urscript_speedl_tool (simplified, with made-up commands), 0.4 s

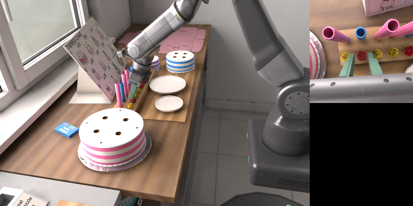R -117 537 930, -33 94 8, 23 0 97, 30. Base. Camera 612, -3 53 84, 100 6 0

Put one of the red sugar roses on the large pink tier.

speedl(in_tool([-0.020, 0.000, 0.054, 0.01, -0.01, -0.02]), a=5)
rq_move(186)
set_base([0.000, 0.000, 0.000])
